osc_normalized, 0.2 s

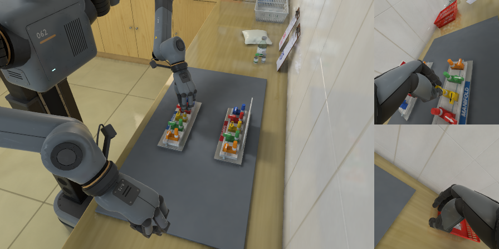R 611 -351 251, 1 1 -100, 100 3 1, 28, tips 17 24 123, 25 68 125, 6 69 124, -13 40 67. L 457 166 110, 0 -1 -100, -79 61 0, 5, tips 17 -37 124, 25 -59 125, 6 -58 125, -13 -42 56. Base. Camera 786 -545 755, -29 66 -69, 92 40 0

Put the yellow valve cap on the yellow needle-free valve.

[0.000, 0.000, 0.000, 0.000, 0.000, 0.000, 0.42, 0.000, 0.000, 0.000, 0.000, 0.000, 0.000, 0.000, 0.000, 0.000, 0.000, 0.000, 0.000, 0.003, 0.001, -0.006, 0.000, 0.000, 0.000, 1.00, 0.000, 0.000, 0.000, 0.000, 0.000, 0.000, 0.000, 0.000, 0.000, 0.000, 0.000, 0.000, 0.000, 0.000, 0.000]
